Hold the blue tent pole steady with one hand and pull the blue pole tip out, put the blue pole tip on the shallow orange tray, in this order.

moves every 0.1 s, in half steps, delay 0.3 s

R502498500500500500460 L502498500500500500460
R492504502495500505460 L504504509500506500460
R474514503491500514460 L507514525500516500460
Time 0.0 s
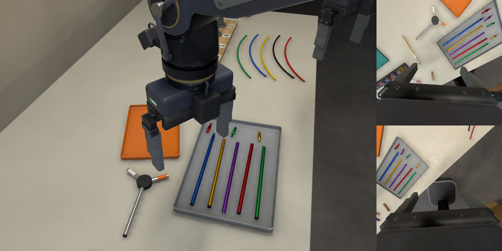C541 R574581402500600500583500556110e648497389 L499589341500600500582500557110e551495293

R457524507484500522500 L511522541500524500500
R444526508479502527500 L513526550500530500460
R439528511478502531460 L514530554500534502460
R441528511478500531460 L513532552500534502460
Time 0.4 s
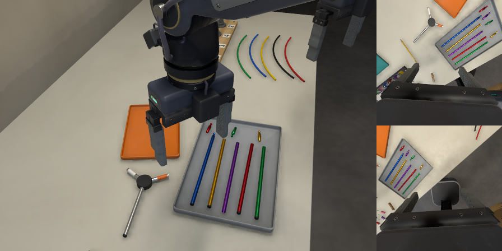C541 R569584403491599493582511556099e647500392 L500592346500600500588500548088e549496296

R440528509478502531462 L513532552500534500467
R440528509478502531500 L512532555500534500500
R441526511480500531500 L513536552502534500500
R443524510480500531500 L513536550502534500500
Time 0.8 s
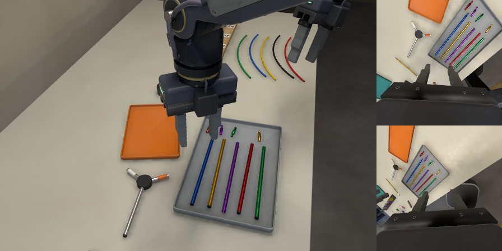C541 R557590405472594479578535552049e645505400 L502598356500600500597500526038e545499302

R447522509479502527500 L512538547500534502500
R453520508481502525500 L512540545500534502500
R460514506486500521500 L510538537500530500500
R468512505489500517500 L508536529500526500500
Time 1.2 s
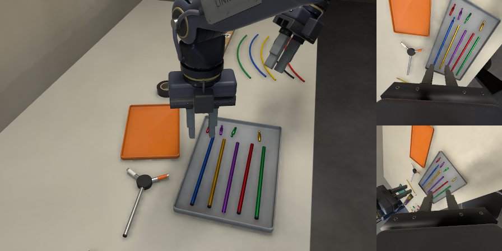C541 R542597408451579464567561543033e642519413 L505607369500600500600500497026e538505313

R480508502492502512500 L507534521502522500500
L505532513502516500500
R502498500498500502500 L503522503500510500500
hold
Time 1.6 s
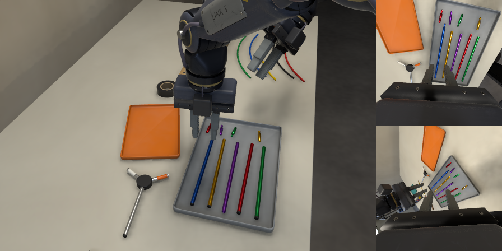C541 R535600409441569458559572537033e640529419 L506616376500600500597500477026e534511319

L502500500
hold
hold
hold
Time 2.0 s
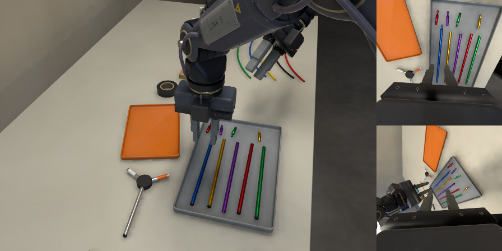C541 R535600409441568457558573536033e641529420 L506619377500600500596499472026e533512320

hold
R503498497 L503496497
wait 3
L509510523500500502494
L515522544
R502498500 L517536552500500500500
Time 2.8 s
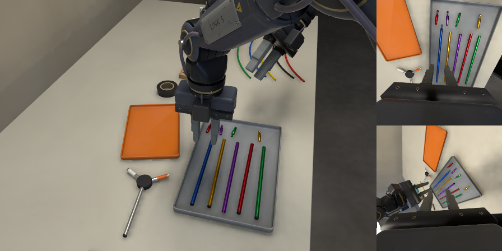C541 R535600409441568457558573536033e641529420 L506619376500600500596500472026e533512320

L515544550
L512548538
L509546525
L507544513
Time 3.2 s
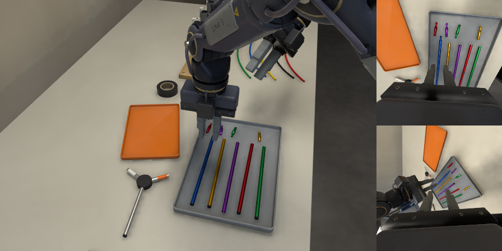C541 R535599409441568457558573536033e641529420 L509627387500600500596500473020e532519330

L504536507
L502528502
L500520500
hold
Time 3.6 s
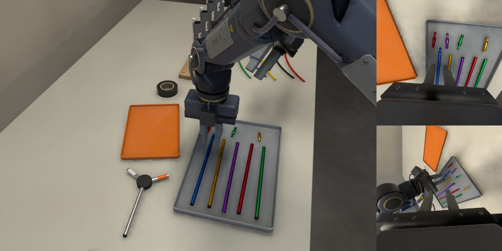C541 R535599409441568457558573536033e641529420 L511636391500600500596500472020e530525336

hold
L502498500500500500480
hold
hold
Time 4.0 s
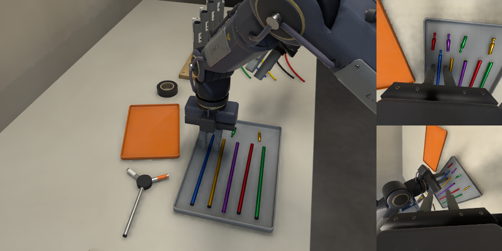C541 R535599409441568457558573536033e641529420 L510639391500600500596500472020e530527337

hold
hold
hold
hold
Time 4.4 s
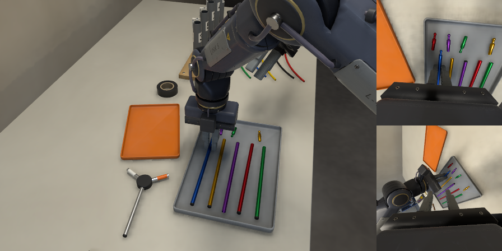C541 R535599409441568457558573536033e641529420 L510639391500600500596500472008e530527337

hold
hold
hold
R487506505495500507500 L502472500502500500500
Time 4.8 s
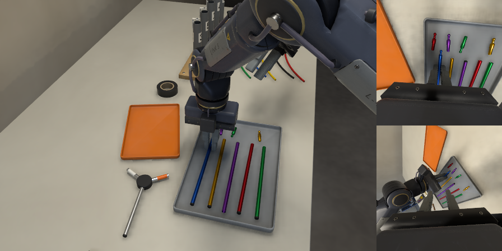C541 R535599409441568457558573536033e641529420 L511639391500600500596500472008e530527337

R470514513489500515500 L502446500503500495500
R459520517484500522500 L499428506507500484500
R450520515483500524500 L498422511511498475500
R448522513481502525500 L489424517512498471500
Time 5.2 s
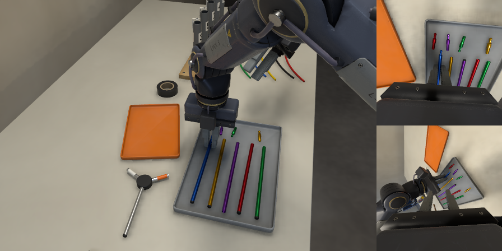C541 R531601410437563455554577533033e640535422 L510633391502600501596499472008e530524334

R450520506483502524500 L482436522513498473500
R455516501484500522500 L477454525510498478500
R460512496488500519500 L476470523509498484500
R467512491489502515500 L487486515506498491500
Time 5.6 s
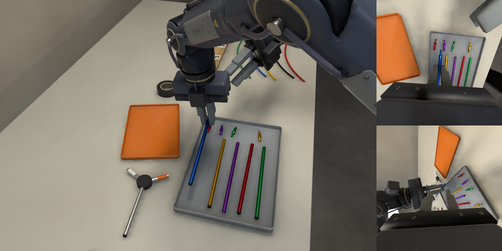C541 R520606413427545448539589522033e635554427 L508618395521597510595482473008e526524327

R475508487492502512500
R486502491 L504498499500500500500
hold
hold
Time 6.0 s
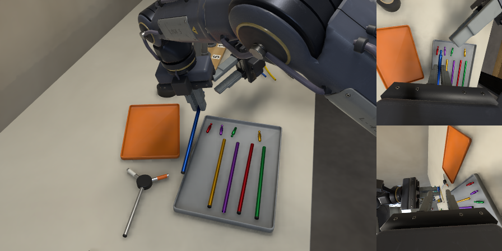C541 R512609412423532445529595514033e630566425 L505614398529595514593476473008e524528327

L502498500
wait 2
R492502490
R479508480
R477510476
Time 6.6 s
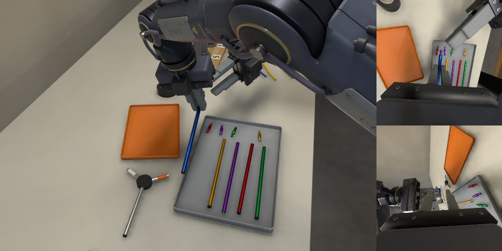C541 R511609411423531445528595514033e629567425 L504614398529595514593476473008e524528327

R482508483
R487504486
R490502492
R497500495
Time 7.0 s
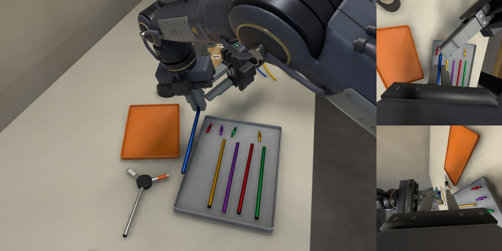C541 R506611407423531445528595514033e625569422 L504614398529595514593476473008e524528327

hold
hold
R504498499500500500468
hold
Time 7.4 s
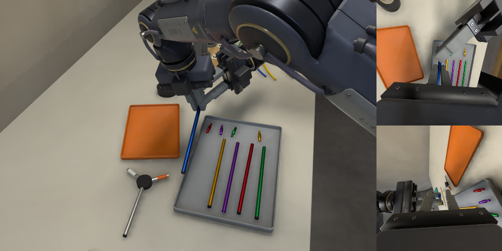C541 R505612406423531445528595514033e623570421 L504614398529595514593476473008e524528327

R502498500
hold
hold
hold
hold
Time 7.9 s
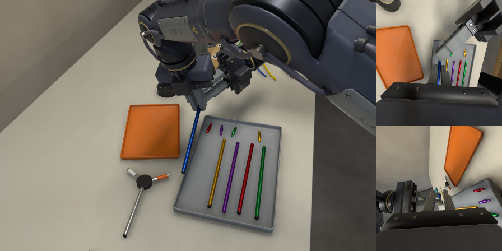C541 R505612406423531445528595514008e623570421 L504614398529595514593476473008e524528327

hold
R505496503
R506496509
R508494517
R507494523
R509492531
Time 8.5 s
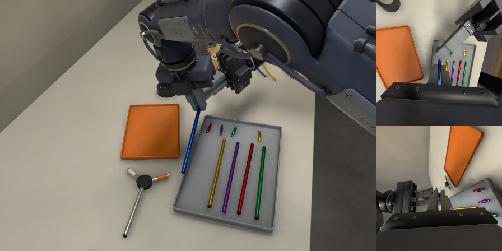C541 R505612407423531444528595514007e623570421 L505614398529595514593476473008e524528327

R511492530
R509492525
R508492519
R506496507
